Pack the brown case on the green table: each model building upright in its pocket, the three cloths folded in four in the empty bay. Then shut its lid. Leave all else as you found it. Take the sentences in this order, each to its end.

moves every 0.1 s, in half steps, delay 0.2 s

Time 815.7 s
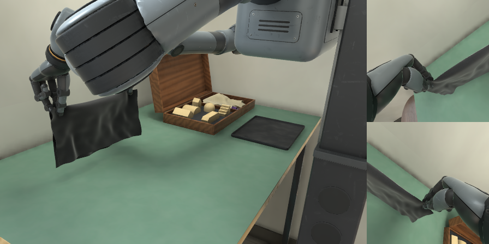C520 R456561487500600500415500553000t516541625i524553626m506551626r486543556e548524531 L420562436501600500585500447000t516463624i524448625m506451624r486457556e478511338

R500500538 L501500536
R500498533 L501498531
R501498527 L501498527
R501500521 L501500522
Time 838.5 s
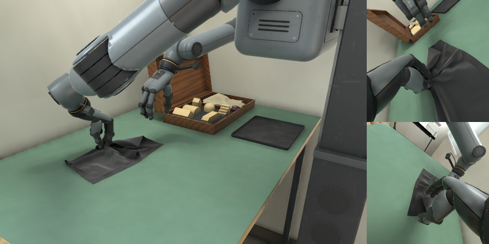C520 R479580491500600500433500426060t517508624i527585624m506585624r487540566e570505550 L436604476500600500446501416000t517458622i524443624m506446623r487458557e465526387

L504482502
L504486502
L502492501
L500496500
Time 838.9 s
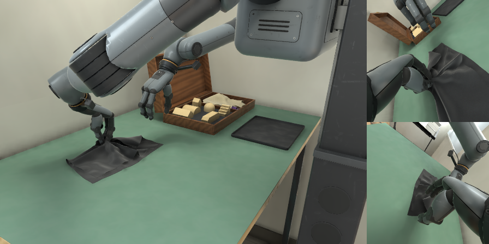C520 R479581491500600500433500426060t517508624i527585624m506585624r487540566e570505550 L436600476500600500446501416000t517458622i524443624m506446623r486457557e464525385

hold
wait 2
R498500495500498500500t500495500i500505500m500505500
R496502489
R494504484500498500500
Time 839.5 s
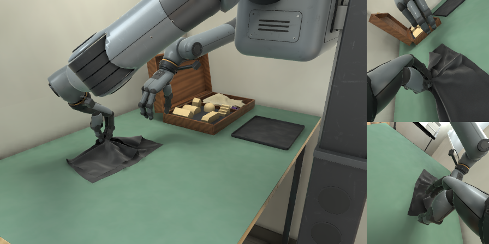C520 R479581491500600500433500426060t517508624i527585624m506585624r487540566e570505550 L436599476500600500446501416000t517458622i524443624m506446623r486457557e464525385

R491504478500496500500
R489506473500494500500
R488508470500494500500
R488508465500496500500
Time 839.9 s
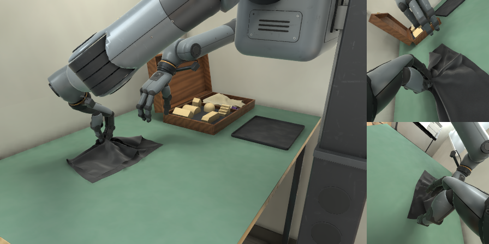C520 R478581487500600500434500425069t517504624i527589624m506590624r487540566e567507549 L436599476500600500446501416000t517458622i524443624m506446623r486457557e464525385

R488506465500496500500
R487508467500494500500
R487508467500494500500
R487508467500494500500
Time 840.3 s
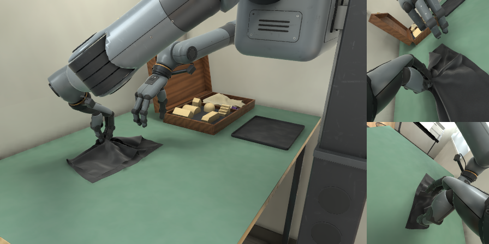C520 R475583480500600500437500422069t517504624i527589624m506590624r487540566e562511546 L436599476500600500446501416000t517458622i524443624m506446623r486457557e464525385

R486510469499494502500
R486514469499494502500
R485516471500496500500
R485516471500496500500
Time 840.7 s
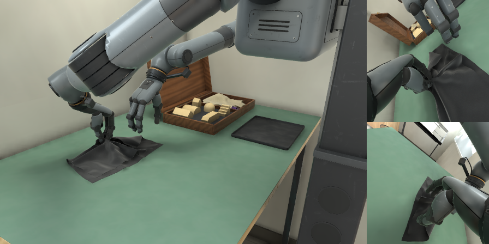C520 R472585473500600500441500419069t517504624i527589624m506590624r487540566e556514543 L436599476500600500446501416000t517458622i524443624m506446623r486457557e464525385

R484518473500496500500
R485518475500496500500
R485518475500496500500
R487516476499496502500
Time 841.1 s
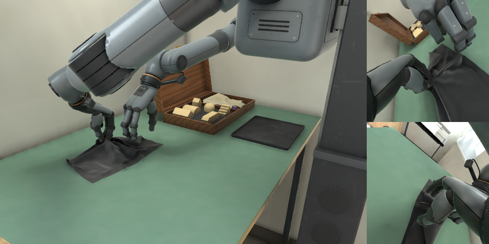C520 R469589467500600500444500417069t517504624i527589624m506590624r487540566e551517539 L436599476500600500446501416000t517458622i524443624m506446623r486457557e464525385

R490512480
R492510485500498500500
R494508490
hold
